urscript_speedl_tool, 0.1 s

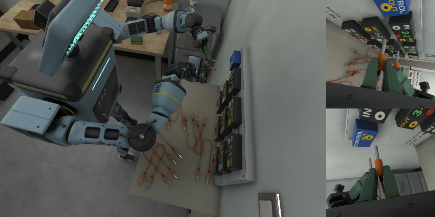R 219 592 552, 76 41 49, -11 84 -53, 13. L 242 597 623, 38 46 -80, -12 -83 -54, 12. Base. Camera 896, 0 88 47, 100 0 0

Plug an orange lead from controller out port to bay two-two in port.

speedl(in_tool([0.000, 0.000, 0.000, 0.00, 0.00, 0.00]), a=5) # right
rq_move(254) # right
speedl(in_tool([0.000, 0.000, 0.000, 0.00, 0.00, 0.00]), a=5) # left
rq_move(255) # left
set_base([0.000, 0.000, 0.00])
